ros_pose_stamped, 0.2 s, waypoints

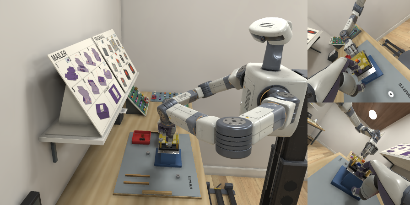R 469 -67 932, 0 59 -81, -1 81 59, 36, tips 15 21 125, 23 72 125, 7 73 125, -10 40 66, -21 39 60. L 466 113 1010, 1 0 -100, -5 100 0, 30, tips 15 -24 125, 24 -70 126, 6 -69 125, -10 -40 66, -22 -39 59. Base. Camera 472 1118 1579, 6 -93 -36, -100 -8 2
right_pose: {position: {x: 0.4692, y: -0.0672, z: 0.9323}, orientation: {x: -0.005, y: 0.950, z: 0.312, w: 0.004}}
right_gripper: {position: 0.0365}
right_thumb: {thumb_x: 0.0151, thumb_y: 0.0209, thumb_z: 0.1245}
right_index: {index_x: 0.0234, index_y: 0.0720, index_z: 0.1250}
right_middle: {middle_x: 0.0065, middle_y: 0.0726, middle_z: 0.1253}
right_ring: {ring_x: -0.0098, ring_y: 0.0398, ring_z: 0.0661}
right_little: {little_x: -0.0214, little_y: 0.0387, little_z: 0.0596}
left_pose: {position: {x: 0.4657, y: 0.1132, z: 1.0103}, orientation: {x: -0.024, y: 1.000, z: -0.001, w: 0.003}}
left_gripper: {position: 0.0304}
left_thumb: {thumb_x: 0.0146, thumb_y: -0.0240, thumb_z: 0.1246}
left_index: {index_x: 0.0237, index_y: -0.0696, index_z: 0.1255}
left_middle: {middle_x: 0.0064, middle_y: -0.0694, middle_z: 0.1252}
left_ring: {ring_x: -0.0100, ring_y: -0.0403, ring_z: 0.0662}
left_little: {little_x: -0.0216, little_y: -0.0389, little_z: 0.0595}
base: {forward: 0.0000, left: 0.0000, turn_left: 0.000}

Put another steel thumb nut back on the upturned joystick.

right_pose: {position: {x: 0.4693, y: -0.0686, z: 0.9210}, orientation: {x: -0.003, y: 0.954, z: 0.300, w: -0.001}}
right_gripper: {position: 0.0216}
right_thumb: {thumb_x: 0.0148, thumb_y: 0.0204, thumb_z: 0.1246}
right_index: {index_x: 0.0235, index_y: 0.0719, index_z: 0.1250}
right_middle: {middle_x: 0.0057, middle_y: 0.0573, middle_z: 0.1217}
right_ring: {ring_x: -0.0098, ring_y: 0.0398, ring_z: 0.0662}
right_little: {little_x: -0.0212, little_y: 0.0388, little_z: 0.0598}
left_pose: {position: {x: 0.4406, y: 0.1480, z: 0.9753}, orientation: {x: -0.023, y: 1.000, z: 0.000, w: -0.001}}
left_thumb: {thumb_x: 0.0148, thumb_y: -0.0245, thumb_z: 0.1246}
left_index: {index_x: 0.0237, index_y: -0.0691, index_z: 0.1255}
left_middle: {middle_x: 0.0063, middle_y: -0.0690, middle_z: 0.1252}
left_ring: {ring_x: -0.0101, ring_y: -0.0405, ring_z: 0.0662}
left_little: {little_x: -0.0214, little_y: -0.0389, little_z: 0.0595}
base: {forward: 0.0000, left: -0.0001, turn_left: 0.000}
